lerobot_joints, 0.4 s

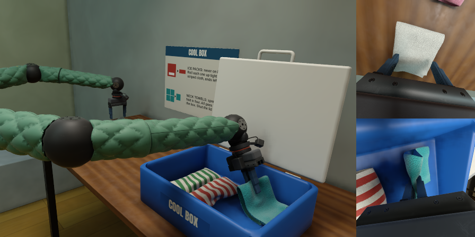R joints 109 80 -115 67 -115 83 -3, 669 -1031 86, -7 -49 -87, -12 -86 50, 8. L joints 96 19 -102 67 99 -82 126, 968 48 59, 0 0 -100, -98 18 0, 84. Torso joints 531. Camera -76 -1317 525, 74 61 -27, 64 -77 3
{"right_j1.pos": 109.4, "right_j2.pos": 79.6, "right_j3.pos": -115.1, "right_j4.pos": 66.7, "right_j5.pos": -114.6, "right_j6.pos": 83.0, "right_j7.pos": -2.7, "right_grip.pos": 7, "left_j1.pos": 96.4, "left_j2.pos": 19.5, "left_j3.pos": -102.4, "left_j4.pos": 67.3, "left_j5.pos": 99.4, "left_j6.pos": -82.1, "left_j7.pos": 126.4, "left_grip.pos": 76, "t1.pos": 530.9}

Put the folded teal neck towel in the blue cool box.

{"right_j1.pos": 108.0, "right_j2.pos": 79.8, "right_j3.pos": -115.2, "right_j4.pos": 68.4, "right_j5.pos": -114.6, "right_j6.pos": 82.3, "right_j7.pos": -0.6, "right_grip.pos": 5, "left_j1.pos": 96.4, "left_j2.pos": 19.5, "left_j3.pos": -102.4, "left_j4.pos": 67.3, "left_j5.pos": 99.4, "left_j6.pos": -82.1, "left_j7.pos": 126.4, "left_grip.pos": 76, "t1.pos": 530.9}
